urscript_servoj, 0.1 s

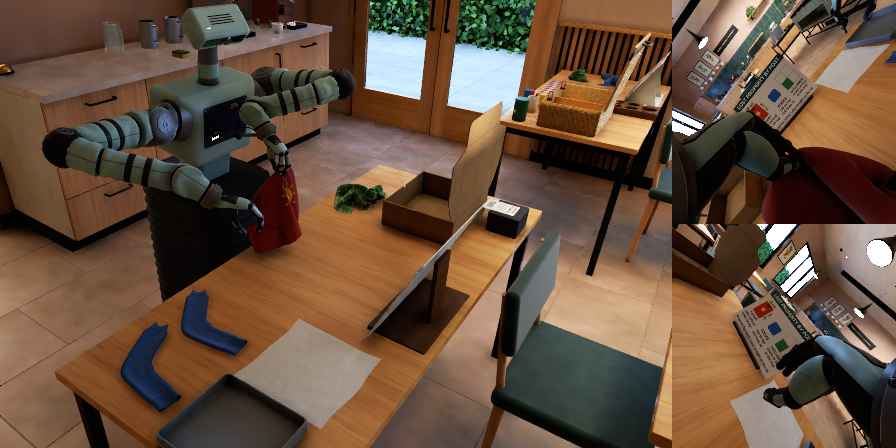R joints 27 100 -32 127 71 -23 36, 461 -294 262, 29 17 -94, 81 47 33, 29, tips 13 19 105, 18 60 106, 4 60 105. L joints 105 30 -82 139 104 -131 173, 323 -9 277, 13 -1 -99, -99 9 -13, 1, tips 13 -27 104, 18 -41 105, 3 -40 105. Torso joints 252. Base. Camera 1300 -1157 968, -48 72 -50, 82 57 2
servoj([0.4723, 1.7376, -0.5553, 2.2118, 1.2400, -0.4034, 0.6198]) # right
rq_move(163) # right
set_thumb([0.013, 0.019, 0.105]) # right
set_index([0.018, 0.060, 0.106]) # right
set_middle([0.004, 0.060, 0.105]) # right
servoj([1.8248, 0.5209, -1.4248, 2.4341, 1.8147, -2.2881, 3.0175]) # left
rq_move(253) # left
set_thumb([0.013, -0.027, 0.104]) # left
set_index([0.018, -0.041, 0.105]) # left
set_middle([0.003, -0.040, 0.105]) # left
set_torso([0.252])
set_base([0.000, 0.000, 0.0000])

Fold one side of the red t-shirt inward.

servoj([0.4726, 1.7410, -0.5539, 2.2135, 1.2413, -0.4019, 0.6207]) # right
rq_move(164) # right
set_index([0.018, 0.060, 0.105]) # right
set_middle([0.004, 0.061, 0.105]) # right
servoj([1.9593, 0.4868, -1.5796, 2.4086, 1.7222, -2.0303, 3.0126]) # left
rq_move(255) # left
set_thumb([0.018, -0.062, 0.086]) # left
set_index([0.014, -0.016, 0.090]) # left
set_middle([0.004, -0.028, 0.098]) # left
set_base([0.000, 0.000, 0.0001])
